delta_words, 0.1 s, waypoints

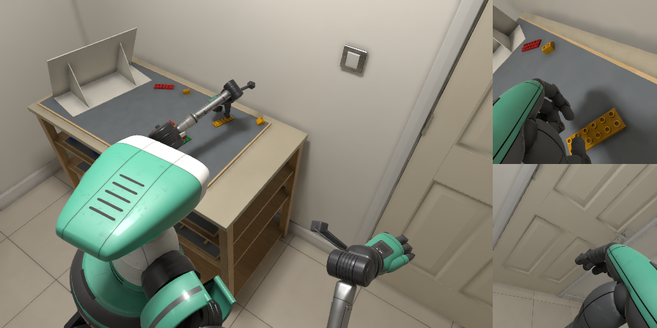R 308 742 408, 22 96 16, 78 -27 56, 96, tips 15 -12 123, 21 106 124, 4 106 125, -13 107 122, -28 104 102. L -84 1016 1254, -1 100 0, 59 0 -80, 13, tips 18 -28 106, 17 -67 108, 6 -44 74, -10 -40 66, -22 -39 60. Base. Camera 1071, 1 73 69, 100 -2 0

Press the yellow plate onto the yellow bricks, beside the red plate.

R left 2 up 2 away 2 tipaway 0 L left 2 down 1 away 1 tipaway 0 close 1t500499499i500500500m500500500r500500499l501501499 B500501500
